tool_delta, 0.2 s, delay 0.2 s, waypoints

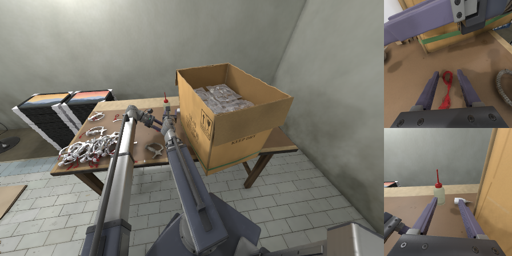R -143 515 728, -8 20 98, 99 11 6, 53. L -182 616 653, 78 62 -2, -2 0 -100, 46. Camera 640, 0 68 73, 100 0 0

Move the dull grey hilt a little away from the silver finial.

R500500500500500500500 L509514490511508493484
